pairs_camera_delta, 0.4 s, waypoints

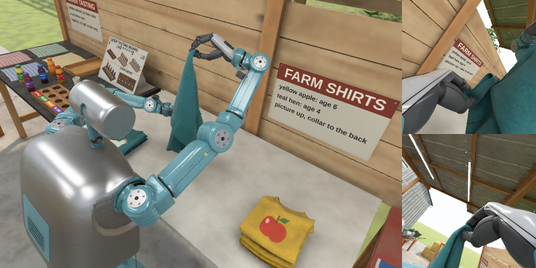R -23 -277 930, -92 19 35, -31 -90 -32, 0, tips 15 43 122, 21 56 125, 5 55 124. L -24 -60 1151, 55 61 -58, -84 39 -39, 0, tips 16 -43 122, 21 -56 125, 4 -53 123. Base. Camera 906, 4 -80 -60

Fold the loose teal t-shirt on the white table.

R: position x=+13 y=+9 z=-5 rotation rx=-0.2 ry=+3.3 rz=+1.2 thumb thumb_x=+2 thumb_y=+14 thumb_z=-6 index index_x=-1 index_y=-11 index_z=-5 middle middle_x=-1 middle_y=-3 middle_z=-1 | L: position x=-15 y=-31 z=+18 rotation rx=+6.8 ry=-1.4 rz=+0.6 thumb thumb_x=+1 thumb_y=-13 thumb_z=-5 index index_x=-1 index_y=+12 index_z=-4 middle middle_x=+0 middle_y=+2 middle_z=-1 | base forward=+0 left=+0 turn_left=+0.0
